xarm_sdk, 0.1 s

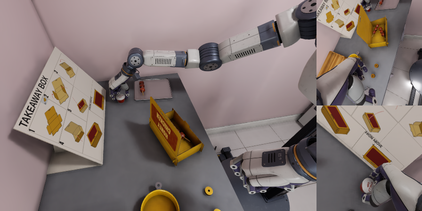R 711 -427 22, -4 0 -100, 100 4 -4, 23, tips 15 19 124, 15 72 126, 6 43 74, -10 40 66, -21 39 60. L 401 119 192, -24 20 -95, -74 60 31, 32, tips 15 -15 108, 16 -79 109, 6 -44 74, -10 -40 66, -21 -39 59. Base. Camera 672 202 593, -17 -67 -72, -97 23 1
right.set_servo_cartesian([711.0, -426.6, 21.6, -178.0, -0.1, 92.2])
right.set_gripper_position(208)
right.move_thumb(15.0, 19.3, 124.4)
right.move_index(14.9, 72.4, 125.7)
right.move_middle(6.4, 43.2, 74.5)
right.move_ring(-9.9, 40.3, 66.4)
right.move_little(-20.9, 38.9, 59.5)
left.set_servo_cartesian([401.5, 119.2, 191.6, 161.9, 0.0, -129.0])
left.set_gripper_position(282)
left.move_thumb(15.1, -14.6, 107.8)
left.move_index(15.5, -79.3, 109.1)
left.move_middle(6.0, -43.6, 74.4)
left.move_ring(-9.6, -40.2, 66.1)
left.move_little(-21.2, -39.3, 59.4)
base.move(0.0, 0.0, 0.0)

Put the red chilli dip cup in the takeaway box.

right.set_servo_cartesian([711.0, -426.8, 21.7, -178.0, -0.1, 92.2])
right.set_gripper_position(71)
right.move_thumb(15.0, 23.0, 123.9)
right.move_index(15.5, 66.6, 124.6)
right.move_middle(6.4, 43.2, 74.0)
right.move_ring(-9.9, 40.3, 65.5)
right.move_little(-21.0, 38.9, 59.5)
left.set_servo_cartesian([401.5, 119.2, 191.6, 161.8, 0.1, -129.1])
left.set_gripper_position(287)
left.move_thumb(15.2, -14.5, 107.8)
left.move_index(15.2, -79.9, 108.9)
left.move_middle(6.0, -43.5, 74.7)
left.move_ring(-9.6, -40.1, 66.4)
left.move_little(-21.4, -39.4, 58.7)
base.move(0.0, -0.1, 0.0)
